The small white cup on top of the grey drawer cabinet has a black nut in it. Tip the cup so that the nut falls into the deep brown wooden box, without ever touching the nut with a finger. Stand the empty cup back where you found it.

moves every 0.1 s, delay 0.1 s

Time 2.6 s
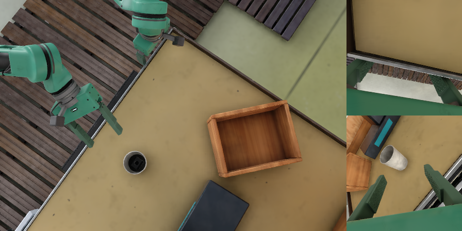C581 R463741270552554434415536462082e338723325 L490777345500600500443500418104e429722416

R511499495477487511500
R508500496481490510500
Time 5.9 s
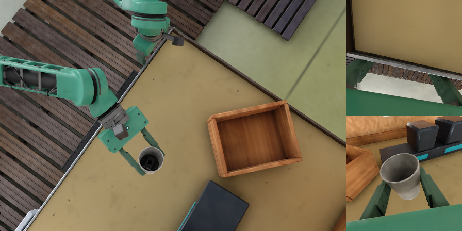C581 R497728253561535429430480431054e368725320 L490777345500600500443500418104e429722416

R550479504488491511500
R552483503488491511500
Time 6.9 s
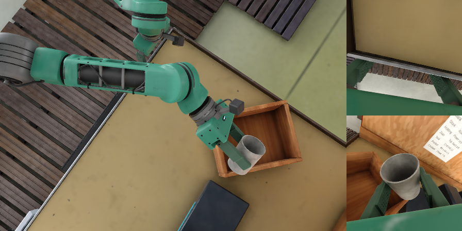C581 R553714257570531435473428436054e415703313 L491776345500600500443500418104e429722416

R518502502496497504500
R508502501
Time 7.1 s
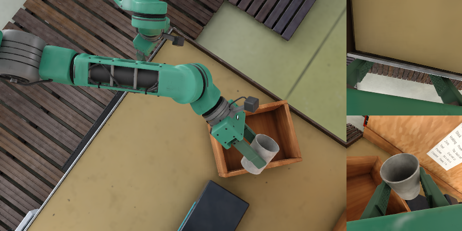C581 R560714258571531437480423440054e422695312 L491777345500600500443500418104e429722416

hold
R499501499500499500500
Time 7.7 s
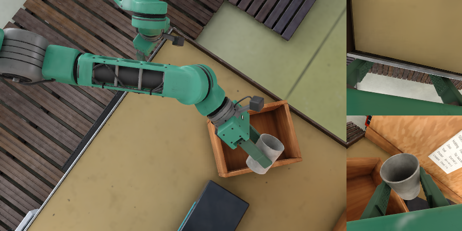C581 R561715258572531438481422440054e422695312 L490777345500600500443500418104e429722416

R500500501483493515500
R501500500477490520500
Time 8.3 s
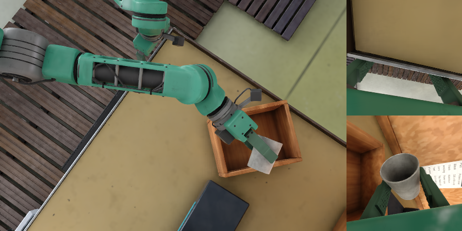C581 R561715258571531437524405481054e423695312 L490777345500600500443500418104e429722416

R500500499472488525500
R499500500473488524500
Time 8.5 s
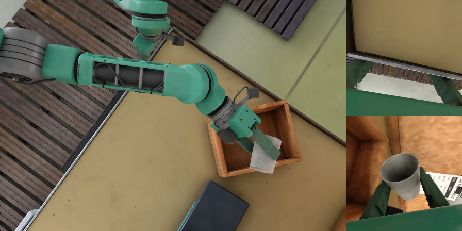C581 R562715258571531437542409504054e423694312 L490777345500600500443500418104e429722416

R500500500475489523500
R500500500477490521500
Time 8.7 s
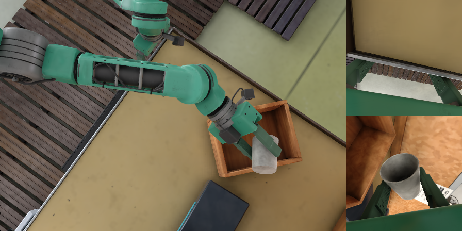C581 R561715258572531437556421526054e422694312 L490777345500600500443500418104e429722416

R500499500480491518500
R500500500483493515500e500502500
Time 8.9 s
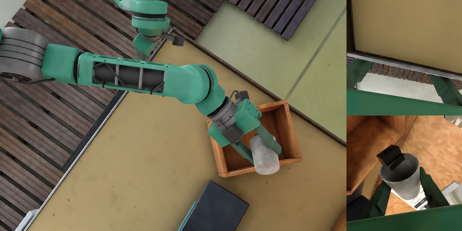C581 R561715258571531437566441547054e423694312 L491777345500600500443500418104e429722416

R500500500487494511500
R500501500490496509500
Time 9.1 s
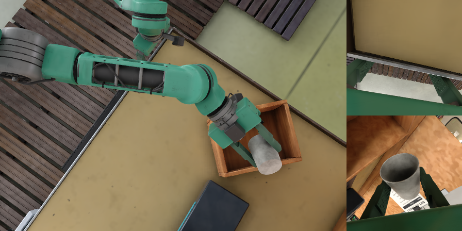C581 R561715258571531437569455556054e423695312 L490777345500600500443500418104e429723416

R500500500493497506500
R500500500496498504500
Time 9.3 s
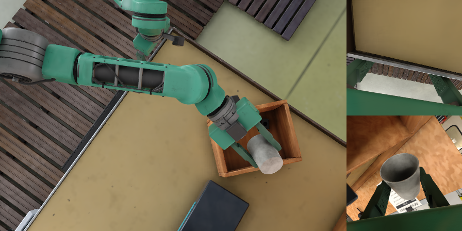C581 R561715258571531437570461560054e423695312 L490776345500600500443500418104e429723416

hold
R500500500
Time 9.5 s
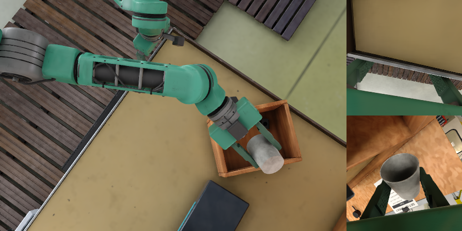C581 R561715258572531437570465563054e423695312 L490777345500600500443500418104e429723416

hold
hold
R500500500505502496500
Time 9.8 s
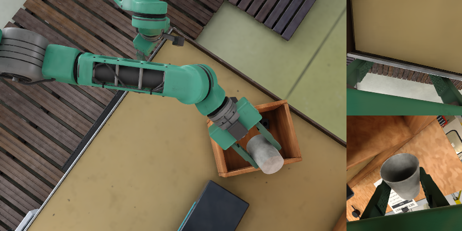C581 R561715258571531437570466563054e423694312 L490777345500600500443500418104e429723416

R500500500511505490500
R500500500520509482500
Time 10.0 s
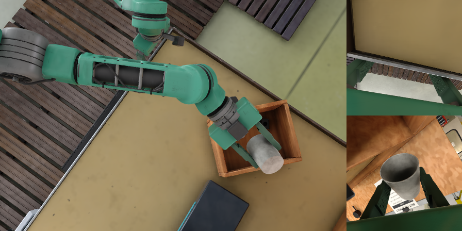C581 R561715258571531437570462561054e423694312 L490777345500600500443500418104e429723416

R500500500527512475500
R500500500532514471500
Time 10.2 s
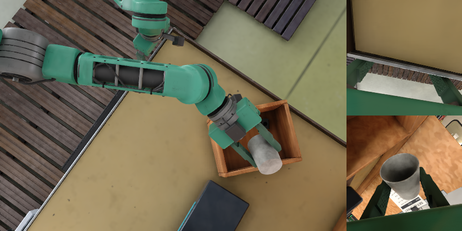C581 R561715258571531437568446550054e423695312 L490777345500600500443500418104e429723416

R500499500534515470500
R500499500535515469500
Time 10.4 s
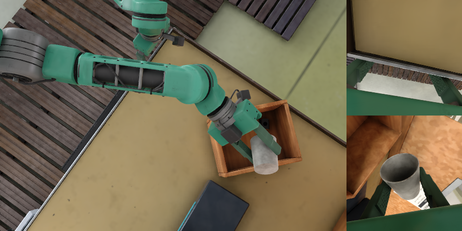C581 R561715258571531437557423527054e423695312 L490777345500600500443500418104e429723416

R500500500535515468500
R500500500535515468500
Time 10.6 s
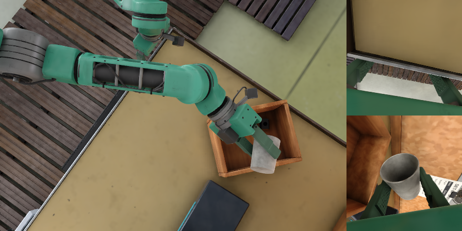C581 R561715258571531437539408499054e423695312 L491777345500600500443500418104e429723416

R500500500534515470500
R500500500529513474500
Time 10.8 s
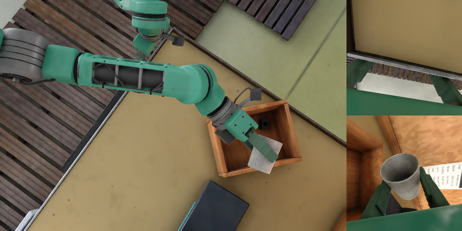C581 R561715258572531437509407464054e422696312 L490777345500600500443500418104e429723416

R498500500523511479500
R486499499516508485500
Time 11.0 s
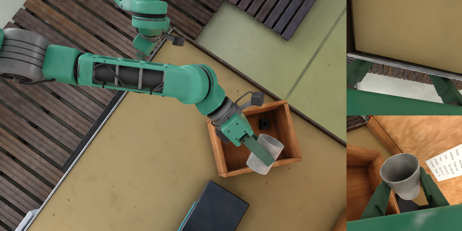C581 R561715258571531437493414450054e423696312 L490777345500600500443500418104e429723416

R471499498511507490500
R457501497510507491500
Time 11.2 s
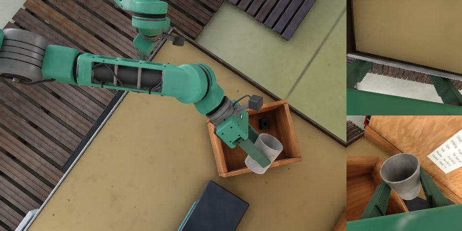C581 R559714258571531437479423440054e420698312 L491776345500600500443500418104e429723416

R450501496511508489500
R446502495512509489500
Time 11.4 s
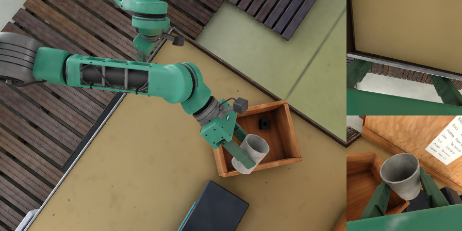C581 R550715257570531436471430435054e413705313 L490777345500600500443500418104e429723416

R445504496512510489500
R445507496512510489500
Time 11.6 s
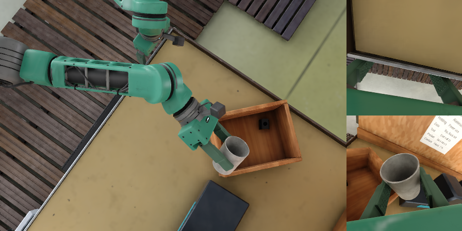C581 R535715256568531434459441430054e399715315 L490777345500600500443500418104e429723416

R445510495512510489500
R446513495512510489500
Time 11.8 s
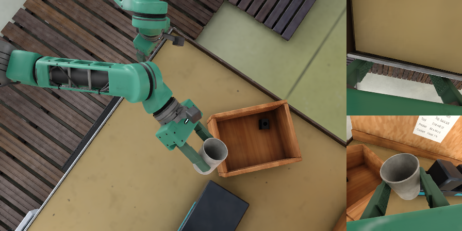C581 R526717256566532432452449429054e394718315 L491777345500600500443500418104e429723416

R447517496512509489500
R448522496512509488500
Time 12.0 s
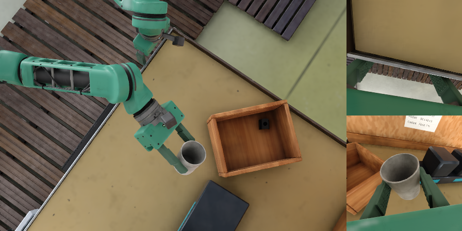C581 R515719254564533431443461428054e384722317 L490777345500600500443500418104e429723416

R450526496511510489500
R456532497511509490500
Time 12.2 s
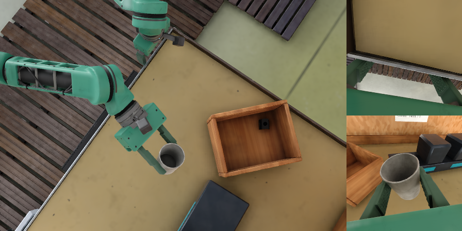C581 R503724254563534430435473429054e374724319 L490777345500600500443500418104e429723416

R462537497510508490500
R471539497508507492500
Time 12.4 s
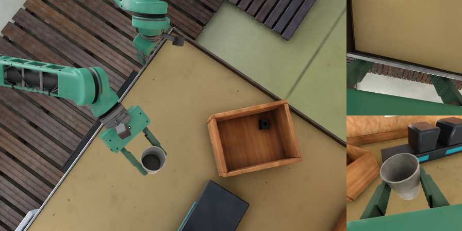C581 R493730253560536429429484432054e365726321 L490777345500600500443500418104e429723416

R480537498507505494500
R490531500505503496500
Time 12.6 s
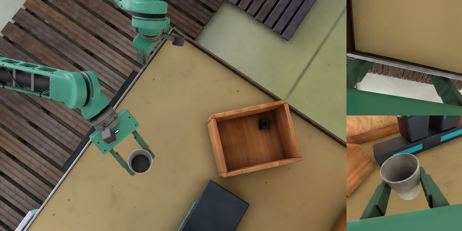C581 R486741252559537428424495436054e357726323 L490777345500600500443500418104e429723416

R495525500502502498500
R498518500501501499500
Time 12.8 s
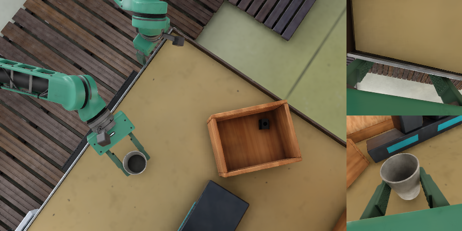C581 R484746252558537428423499437054e356726323 L490777345500600500443500418104e429723416

R499510500
R500505500
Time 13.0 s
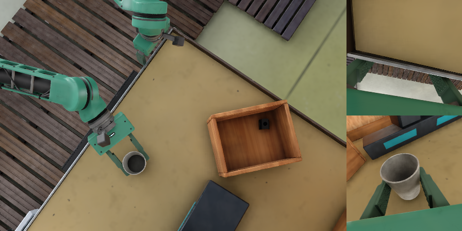C581 R483750252558537428422500437054e355726323 L490777345500600500443500418104e429723416

hold
hold
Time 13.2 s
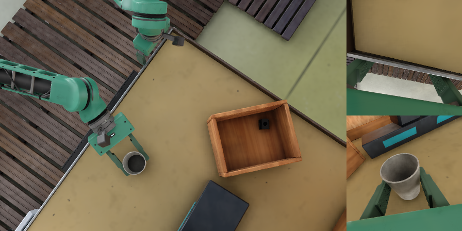C581 R483751252558537428422500437054e355726323 L490777345500600500443500418104e429723416

R500500500500500500528
hold
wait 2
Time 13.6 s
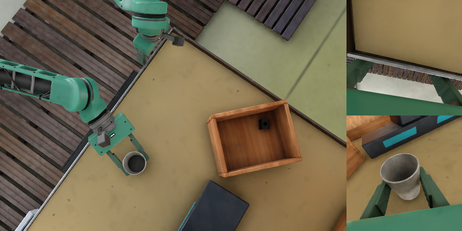C581 R483751252558537428422500437054e355726323 L490777345500600500443500418104e429723416

hold
R500500500
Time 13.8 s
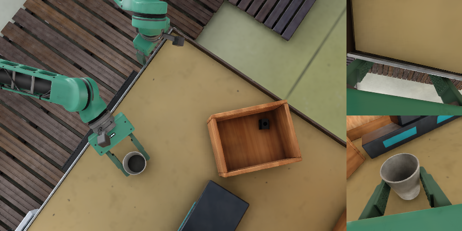C581 R483751252558537428422500437065e355726323 L490777345500600500443500418104e429723416

hold
hold
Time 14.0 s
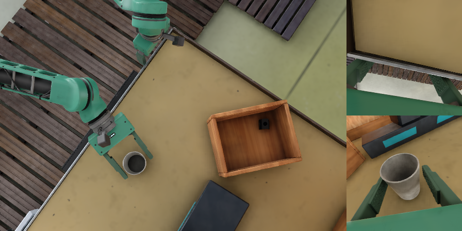C581 R483751252558537428422500437078e355726323 L490777345500600500443500418104e429723416

R499500501
R496497505
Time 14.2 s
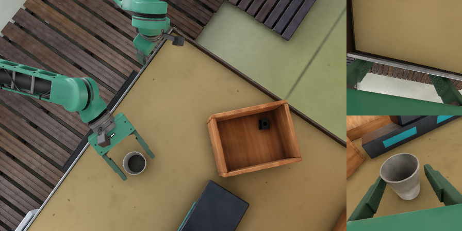C581 R483751252558537428422500437082e355726323 L490777345500600500443500418104e429723416

R492492510
R486485518
